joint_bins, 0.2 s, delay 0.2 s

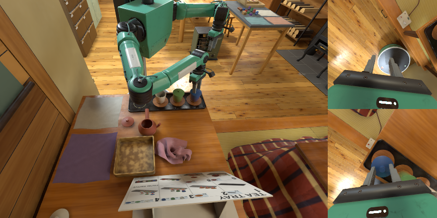R joints 78 46 -82 120 -106 92 -97, 514 -180 110, 13 -2 -99, -18 -98 0, 40. L joints 89 43 -76 122 96 -102 64, 468 160 219, -1 0 -100, -26 -97 0, 40. Torso joints 526. Base. Camera 672 -885 725, -31 57 -76, 86 50 2

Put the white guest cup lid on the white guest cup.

132 128 131 129 133 131 128 93 128 128 128 128 128 128 128 94 128 128 128 128
